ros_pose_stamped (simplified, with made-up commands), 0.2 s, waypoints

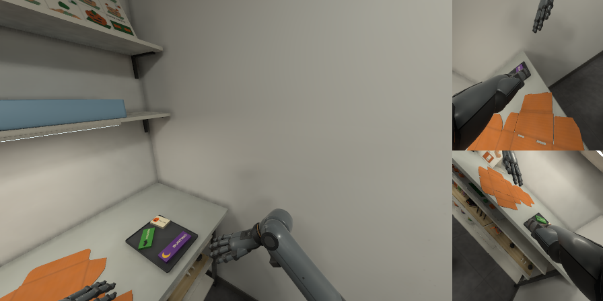R 454 -220 954, 3 4 -100, 63 77 6, 27, tips 58 103 74, 33 140 100, 6 153 102, -22 144 97. L 454 227 949, 3 -4 -100, -65 76 -5, 27, tips 58 -103 74, 33 -140 100, 6 -153 101, -22 -144 97. Base. Head -23 19. Camera 137 -37 1493, 87 -38 -33, -40 -92 0
right_pose: {position: {x: 0.4541, y: -0.2199, z: 0.9537}, orientation: {x: 0.338, y: 0.941, z: 0.026, w: 0.009}}
right_gripper: {position: 0.0270}
right_thumb: {thumb_x: 0.0576, thumb_y: 0.1031, thumb_z: 0.0740}
right_index: {index_x: 0.0330, index_y: 0.1403, index_z: 0.0998}
right_middle: {middle_x: 0.0056, middle_y: 0.1529, middle_z: 0.1018}
right_ring: {ring_x: -0.0219, ring_y: 0.1442, ring_z: 0.0974}
left_pose: {position: {x: 0.4535, y: 0.2270, z: 0.9486}, orientation: {x: -0.349, y: 0.937, z: -0.023, w: 0.008}}
left_gripper: {position: 0.0269}
left_thumb: {thumb_x: 0.0578, thumb_y: -0.1029, thumb_z: 0.0741}
left_index: {index_x: 0.0329, index_y: -0.1399, index_z: 0.1002}
left_middle: {middle_x: 0.0056, middle_y: -0.1526, middle_z: 0.1011}
left_ring: {ring_x: -0.0218, ring_y: -0.1440, ring_z: 0.0974}
base: {forward: 0.0000, left: 0.0000, turn_left: 0.000}
head: {pan: -0.410, tilt: 0.337}

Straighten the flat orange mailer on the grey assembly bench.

right_pose: {position: {x: 0.4535, y: -0.2199, z: 0.9541}, orientation: {x: 0.338, y: 0.941, z: 0.026, w: 0.009}}
right_gripper: {position: 0.0276}
right_thumb: {thumb_x: 0.0577, thumb_y: 0.1031, thumb_z: 0.0740}
right_index: {index_x: 0.0333, index_y: 0.1432, index_z: 0.0955}
right_ring: {ring_x: -0.0216, ring_y: 0.1439, ring_z: 0.0974}
left_pose: {position: {x: 0.4522, y: 0.2268, z: 0.9496}, orientation: {x: -0.349, y: 0.937, z: -0.023, w: 0.009}}
left_thumb: {thumb_x: 0.0587, thumb_y: -0.1029, thumb_z: 0.0741}
left_index: {index_x: 0.0338, index_y: -0.1424, index_z: 0.0968}
left_middle: {middle_x: 0.0056, middle_y: -0.1528, middle_z: 0.1019}
left_ring: {ring_x: -0.0219, ring_y: -0.1434, ring_z: 0.0979}
base: {forward: -0.0084, left: -0.0005, turn_left: 0.126}
